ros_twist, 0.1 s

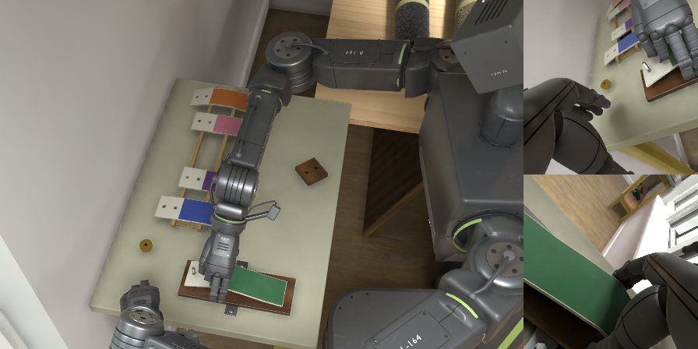R 491 83 29, 14 -2 -99, 16 99 0, 67, tips 13 0 105, 20 79 105, 5 79 105, -8 33 55, -18 33 50. L 598 197 88, 1 -7 -100, -20 98 -7, 81, tips 13 10 103, 18 -89 104, 3 -90 105, -11 -90 102, -24 -88 86. Base. Camera 414 655 1117, 1 -60 -80, -100 -3 1

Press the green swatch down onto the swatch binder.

right_twist: {linear: {x: 0.002, y: -0.003, z: 0.063}, angular: {x: 0.00, y: 0.00, z: 0.00}}
right_gripper: {position: 0.067}
right_thumb: {thumb_x: 0.000, thumb_y: 0.000, thumb_z: 0.000}
right_index: {index_x: 0.000, index_y: 0.000, index_z: 0.000}
right_middle: {middle_x: 0.000, middle_y: 0.000, middle_z: 0.000}
right_ring: {ring_x: 0.000, ring_y: 0.000, ring_z: 0.000}
right_little: {little_x: 0.000, little_y: 0.000, little_z: 0.000}
left_twist: {linear: {x: 0.000, y: 0.000, z: 0.000}, angular: {x: 0.00, y: 0.00, z: 0.00}}
left_gripper: {position: 0.081}
left_thumb: {thumb_x: 0.000, thumb_y: 0.000, thumb_z: 0.000}
left_index: {index_x: 0.000, index_y: 0.000, index_z: 0.000}
left_middle: {middle_x: 0.000, middle_y: 0.000, middle_z: 0.000}
left_ring: {ring_x: 0.000, ring_y: 0.000, ring_z: 0.000}
left_little: {little_x: 0.000, little_y: 0.000, little_z: 0.000}
cmd_vel: {linear: {x: 0.000, y: 0.000}, angular: {z: 0.00}}
